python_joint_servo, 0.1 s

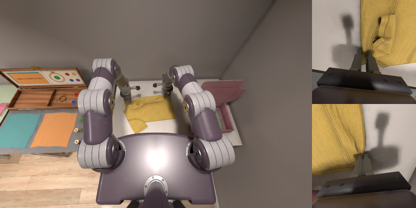R joints -13 75 13 59 -1 33 96, 539 -81 799, 0 -1 -100, 99 14 -1, 4. L joints 3 61 23 76 0 20 93, 489 209 810, 0 0 -100, -99 -11 0, 18. Torso joints 793. Base. Head 0 62. Camera 9 1 1650, 47 0 -88, 0 -100 0
right.servo_j([-0.225, 1.303, 0.222, 1.038, -0.012, 0.582, 1.667])
right.gripper.move(0.004)
left.servo_j([0.048, 1.064, 0.395, 1.331, 0.005, 0.346, 1.625])
left.gripper.move(0.018)
torso.move(0.793)
base.move(0.000, 0.000, 0.000)
head.move(-0.002, 1.081)

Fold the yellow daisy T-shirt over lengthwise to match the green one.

right.servo_j([-0.225, 1.305, 0.222, 1.036, -0.012, 0.582, 1.667])
left.servo_j([0.049, 1.065, 0.394, 1.330, 0.006, 0.348, 1.623])
left.gripper.move(0.010)
base.move(0.000, 0.000, 0.001)
